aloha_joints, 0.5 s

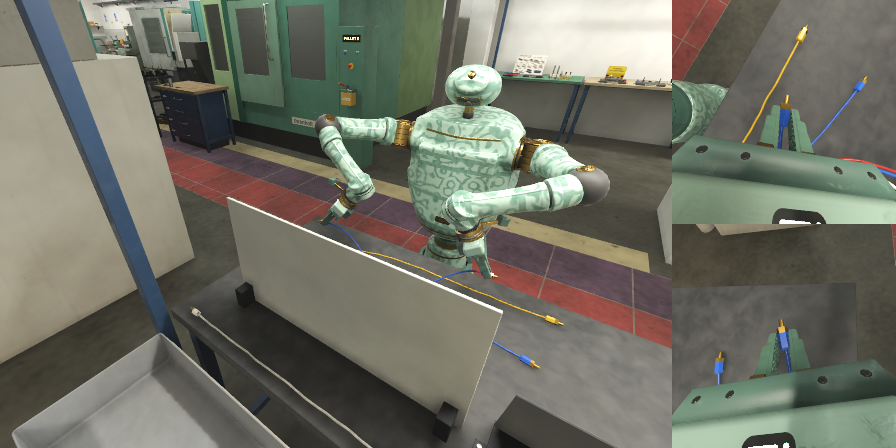R joints 114 42 -127 116 -151 117 -68, 463 -337 79, 16 -62 -77, -97 -24 -1, 15. L joints 108 30 -109 97 -136 131 -57, 475 233 113, -13 47 -87, 96 27 1, 13. Torso joints 307. Base. Camera 1289 313 701, -69 -50 -52, -58 81 -1
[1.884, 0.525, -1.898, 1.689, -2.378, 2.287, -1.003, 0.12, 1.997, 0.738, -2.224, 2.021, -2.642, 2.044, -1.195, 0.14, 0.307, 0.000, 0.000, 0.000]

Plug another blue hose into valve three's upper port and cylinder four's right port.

[2.106, 0.360, -1.912, 1.680, -2.336, 2.351, -1.330, 0.06, 2.220, 0.752, -2.174, 2.104, -2.568, 2.113, -1.433, 0.00, 0.308, 0.000, 0.000, 0.000]
